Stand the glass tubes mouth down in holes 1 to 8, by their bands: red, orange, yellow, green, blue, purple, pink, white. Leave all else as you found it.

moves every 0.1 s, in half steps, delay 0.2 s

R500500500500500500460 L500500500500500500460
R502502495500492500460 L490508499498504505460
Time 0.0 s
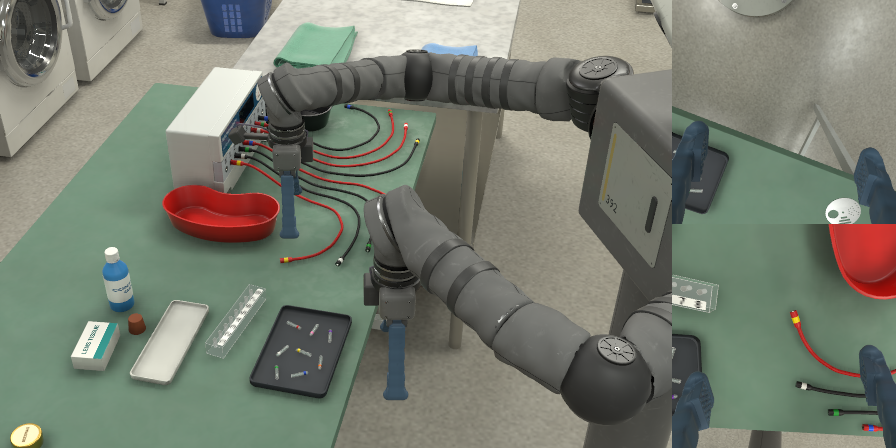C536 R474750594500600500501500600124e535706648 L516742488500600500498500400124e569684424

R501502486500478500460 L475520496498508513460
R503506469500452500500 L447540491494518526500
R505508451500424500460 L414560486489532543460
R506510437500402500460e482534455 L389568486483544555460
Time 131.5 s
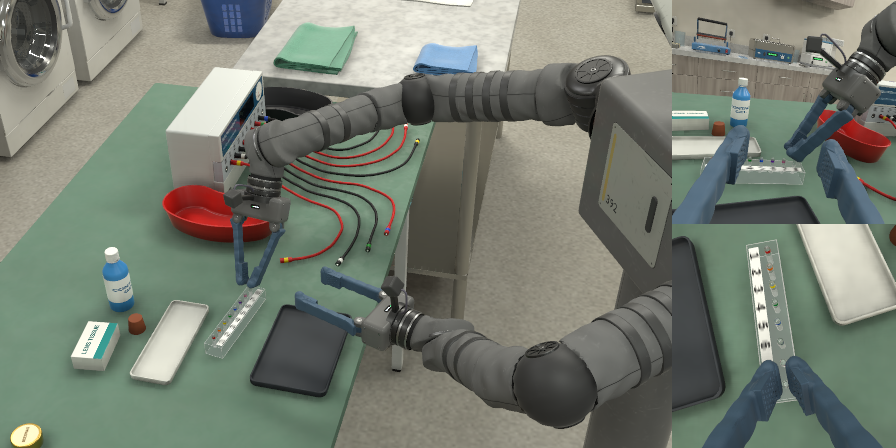C536 R454772569481587454408500539005e536717644 L484748540417500556556500583060e561700438

R500512500
R500510500
R500508500
hold
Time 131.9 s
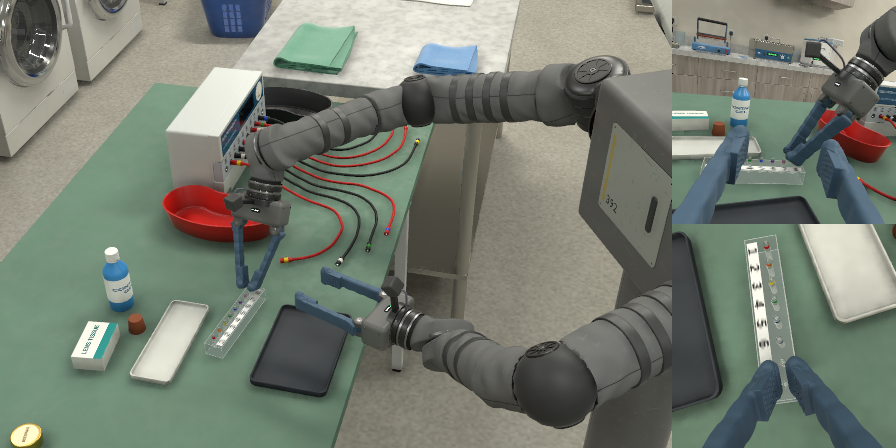C536 R454774569481587454408500539005e537718644 L484748540417500556556500583060e561700438

hold
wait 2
R500500500500500500505
hold
hold
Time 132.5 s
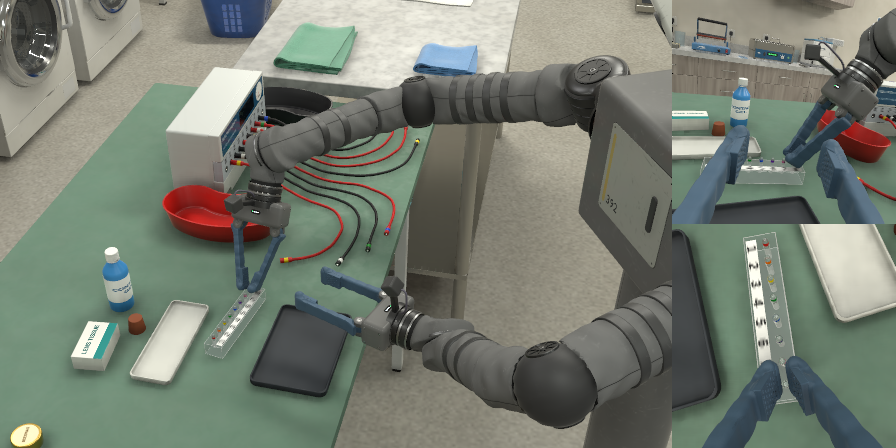C536 R454774569481587454408500539005e537718644 L484748540417500556556500583060e561700438

hold
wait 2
R500488500 L509500495
R501472502 L518500488
R503444505 L535500476
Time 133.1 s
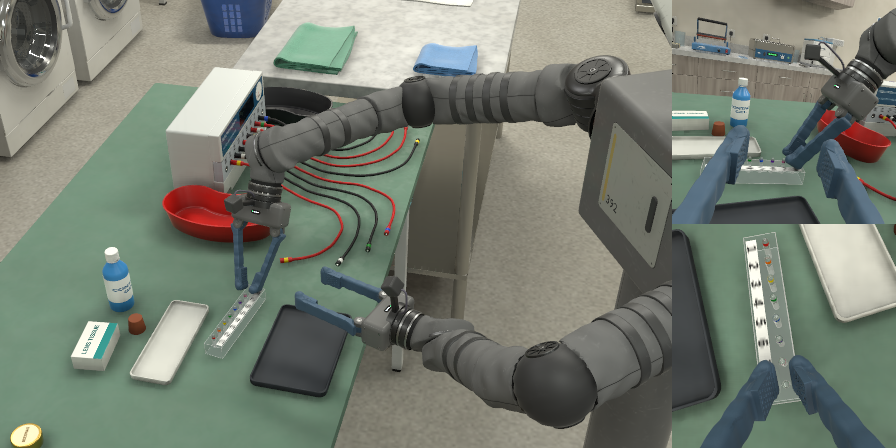C536 R454774569481587454408500539011e537718644 L484748540417500556556500583060e561700438

R507422512500500500540 L548500467501500502540e522496462
R512408521500500500540 L556500462501502502540
R518406533500500500540 L560500460500502500540
R523410542500500500540 L549500466500500500540
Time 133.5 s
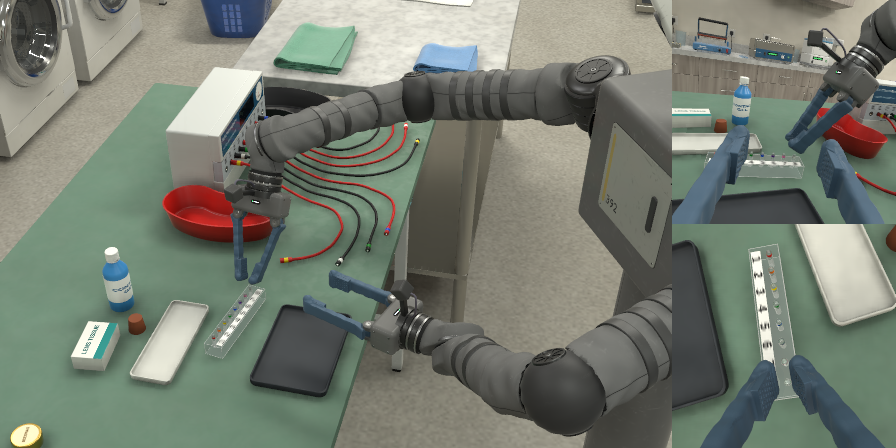C536 R455763571480587454408500539011e537714647 L491748535417500556556500583060e564700432

R528418551500498500540 L538500474500500500540
R526438547500498500540 L522500486500500500524
R521458538499498498540
R514476522499500498540
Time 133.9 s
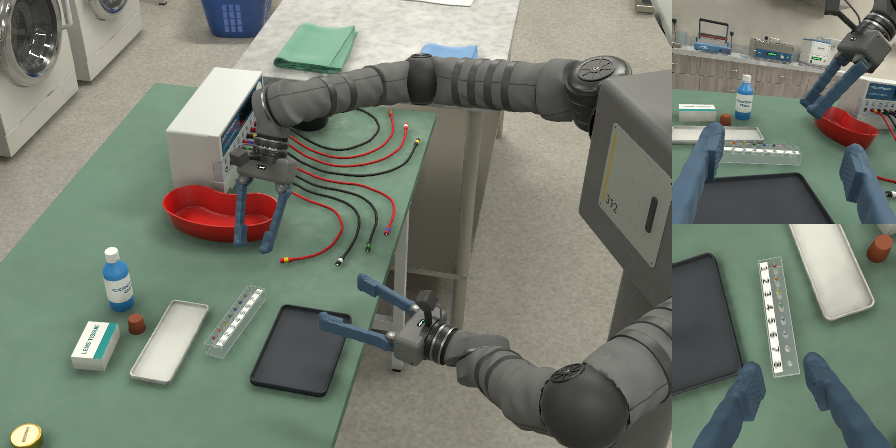C536 R458751577480586454408499539051e540708654 L498748530417500556556500583109e568700427

R507490512499500498540
R504496503500500500540
R501498502500500500540
R500500500500500500533
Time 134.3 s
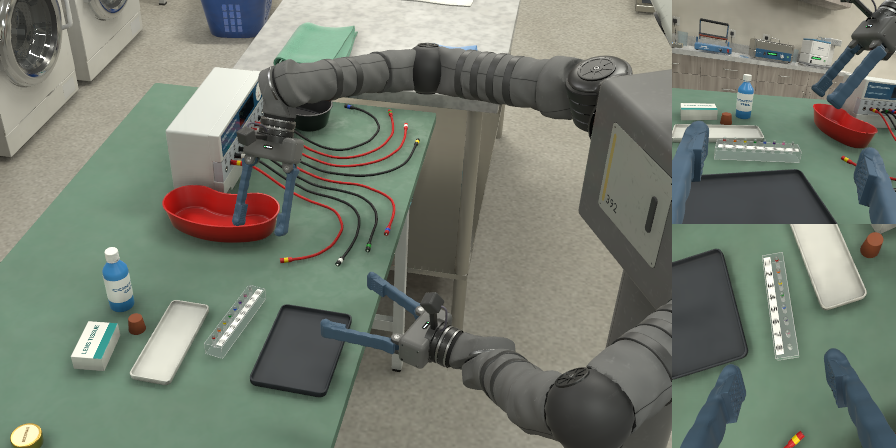C536 R460747581480586454408500539091e542706656 L499748530417500556556500583124e568700426

hold
hold
R500500500
hold
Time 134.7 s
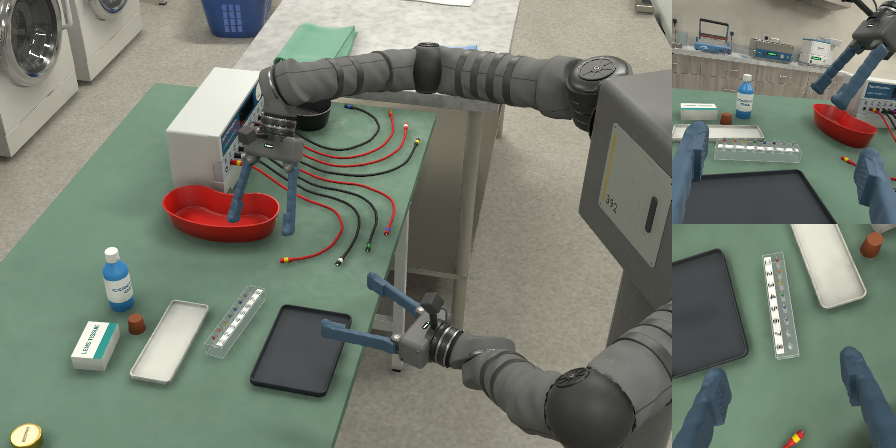C536 R460747581480586454408500539124e542706656 L499748530417500556556500583124e568700426

hold
hold
hold
hold
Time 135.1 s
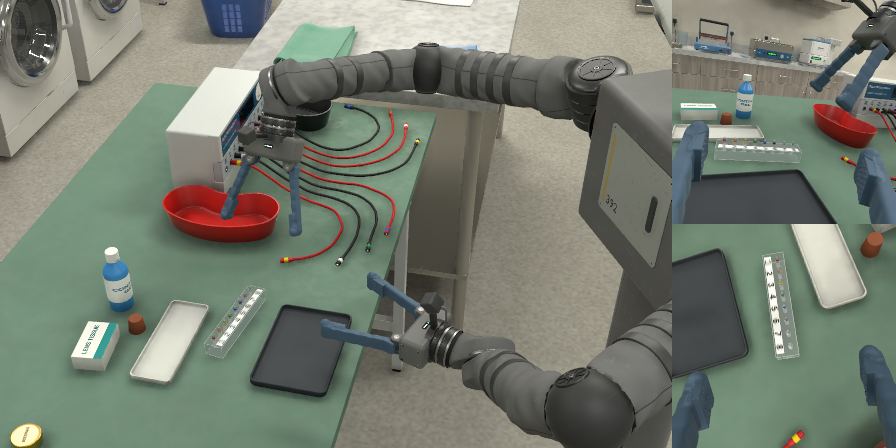C536 R460747581480586454408500539124e542706656 L499748530417500556556500583124e568700426

hold
hold
hold
hold
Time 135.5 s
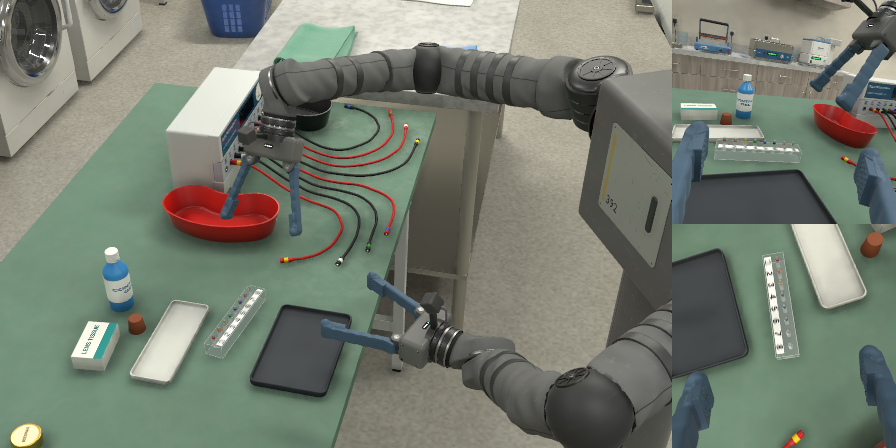C536 R460747581480586454408500539124e542706656 L499748530417500556556500583124e568700426

done
